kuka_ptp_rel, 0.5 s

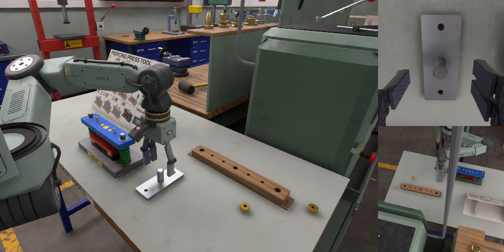R joints -71 106 71 134 -115 -92 -67, 542 -3 71, 0 0 -100, -1 100 0, 75. Torso joints 610. Base. Camera 198 -429 485, 65 60 -47, 68 -73 2

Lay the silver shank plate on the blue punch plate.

PTP_REL {A1 0.32, A2 -1.84, A3 4.05, A4 1.98, A5 4.11, A6 2.03, A7 -1.02}
